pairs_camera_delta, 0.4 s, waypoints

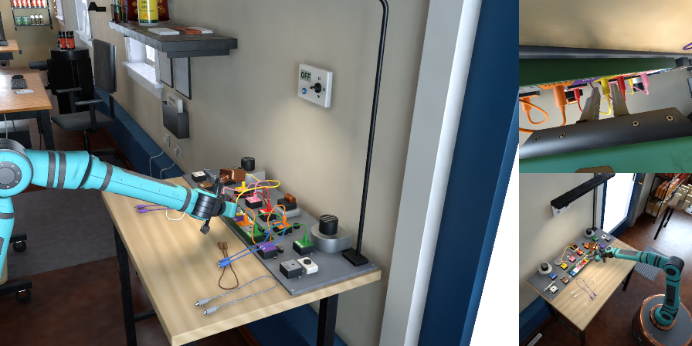R -89 127 1634, 40 14 91, -89 -20 42, 20. Camera 802, 2 -93 -38

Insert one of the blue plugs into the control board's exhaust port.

position x=-5 y=-3 z=-61 rotation rx=-9.5 ry=+3.4 rz=+7.4
